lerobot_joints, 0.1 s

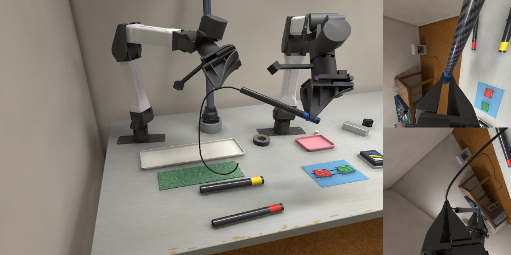R joints 59 -7 102 14 133 -50, 386 -38 1126, 95 23 -23, -30 39 -87, 2. L joints 12 0 84 57 94 98, 460 179 1067, 63 -7 -78, -78 3 -63, 15. Camera 989 -134 1325, -89 4 -46, 6 100 -3
{"right_j1.pos": 58.6, "right_j2.pos": -7.0, "right_j3.pos": 101.6, "right_j4.pos": 13.5, "right_j5.pos": 133.4, "right_j6.pos": -50.3, "right_grip.pos": 2, "left_j1.pos": 12.4, "left_j2.pos": 0.0, "left_j3.pos": 83.8, "left_j4.pos": 57.2, "left_j5.pos": 93.8, "left_j6.pos": 97.9, "left_grip.pos": 20}

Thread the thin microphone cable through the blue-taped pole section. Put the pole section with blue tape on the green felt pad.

{"right_j1.pos": 59.9, "right_j2.pos": -3.2, "right_j3.pos": 97.9, "right_j4.pos": 15.8, "right_j5.pos": 136.5, "right_j6.pos": -55.1, "right_grip.pos": 0, "left_j1.pos": 12.4, "left_j2.pos": 0.0, "left_j3.pos": 83.8, "left_j4.pos": 57.2, "left_j5.pos": 93.8, "left_j6.pos": 97.9, "left_grip.pos": 7}
